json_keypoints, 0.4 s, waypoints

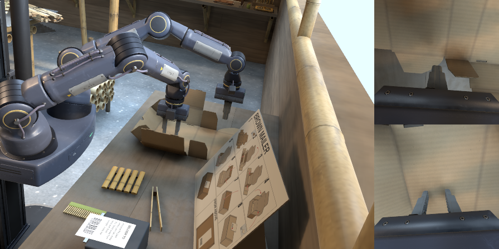R 449 163 15, 0 0 -100, 100 -6 0, 36. L 644 286 71, 0 -1 -100, -100 6 0, 0. Base. Camera 605 -1067 691, -7 89 -45, 98 15 13
{"right": {"points": [449.2, 163.1, 134.8, 421.5, 165.0, 14.8, 477.1, 161.6, 14.8]}, "left": {"points": [643.6, 286.2, 191.2, 634.1, 286.2, 71.2, 654.0, 284.9, 71.3]}, "base": [0.0, 0.0, 0.000]}

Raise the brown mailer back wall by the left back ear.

{"right": {"points": [449.2, 162.2, 125.2, 420.4, 164.3, 5.4, 476.2, 160.8, 5.0]}, "left": {"points": [622.8, 286.7, 164.4, 613.2, 286.9, 44.4, 633.1, 285.8, 44.4]}, "base": [0.8, 0.5, 0.000]}
